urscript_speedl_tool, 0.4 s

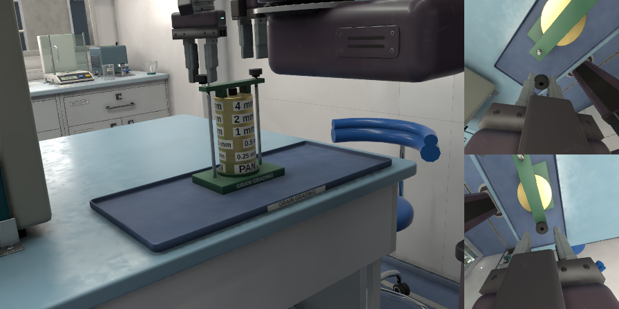R 46 66 1073, 0 100 -1, -53 1 85, 48. L -64 96 941, -1 100 1, 94 1 -35, 28. Base. Camera 351, -2 27 96, 100 6 0

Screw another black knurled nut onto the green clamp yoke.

speedl(in_tool([-0.001, 0.001, 0.001, 0.00, 0.00, 0.00]), a=5) # right
rq_move(124) # right
speedl(in_tool([0.124, -0.034, -0.061, -0.02, 0.00, 0.05]), a=5) # left
rq_move(205) # left
set_base([0.000, 0.000, 0.000])
